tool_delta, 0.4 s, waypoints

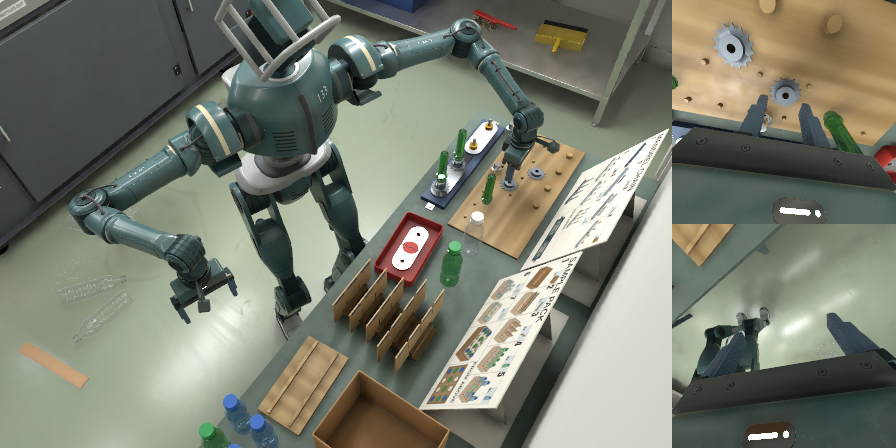R -358 1152 642, 0 100 0, -83 0 -56, 110. L 438 1284 1123, 0 100 1, -59 0 -81, 44. Base. Camera 1350, -5 80 60, 100 6 0

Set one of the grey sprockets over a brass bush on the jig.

R500500500 L500500541500500500500
